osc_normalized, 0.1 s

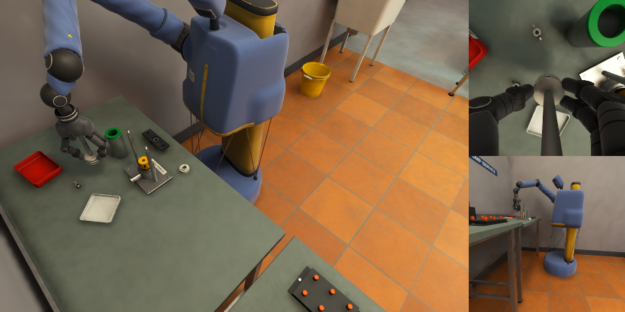R 699 116 930, -1 0 -100, -91 42 1, 40, tips 0 -31 176, 15 31 178, -15 31 178. Base. Camera 705 942 1697, -42 -50 -76, -79 61 4

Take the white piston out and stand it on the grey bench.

[-0.001, 0.001, -0.142, 0.000, 0.000, 0.000, 0.67, 0.000, 0.000, 0.000, 0.000, 0.000, 0.000, 0.000, 0.000, 0.000, 0.000, 0.000, 0.000]
